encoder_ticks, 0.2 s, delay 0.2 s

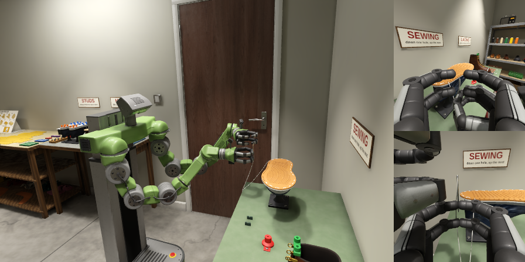R joints -44 20 50 64 -31 -65 140, 675 154 1001, 100 9 0, 9 -100 0, 0, tips 18 -8 130, 18 5 130, -18 6 130, -18 -6 130. L joints 23 25 56 63 107 -97 84, 655 176 1076, 62 -79 0, -79 -62 0, 12, tips 18 14 131, 18 -14 130, -18 -14 131, -18 14 131. Torso joints 411. Base. Camera 890 -1037 1444, -40 89 -24, 92 40 -5
1552,2281,2612,2777,1694,1309,3644,0,18,-8,130,18,5,130,-18,6,130,-18,-6,130,2305,2332,2680,2770,3262,945,3006,12,18,14,131,18,-14,130,-18,-14,131,-18,14,131,411,0,0,2048

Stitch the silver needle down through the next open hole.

1552,2281,2612,2777,1694,1310,3644,0,18,-5,129,18,0,127,-18,1,127,-18,-1,127,2270,2350,2667,2755,3222,975,2989,12,18,14,131,18,-14,130,-18,-14,131,-18,14,131,411,0,0,2048
